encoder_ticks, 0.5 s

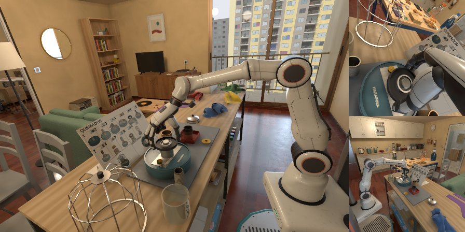R joints 15 12 92 14 60 -72, 669 -52 967, -2 0 -100, 89 45 -2, 107, tips 21 -1 177, 34 127 178, 9 127 178, -14 60 80, -31 59 73. Torso joints 367. Camera 455 656 1426, 20 -89 -40, -98 -18 -8
2215,2188,3095,2209,2736,1232,107,21,-1,177,34,127,178,9,127,178,-14,60,80,-31,59,73,367

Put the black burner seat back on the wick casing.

2215,2184,3082,2196,2755,1238,127,21,-10,176,34,140,178,9,141,178,-14,57,84,-31,59,77,367
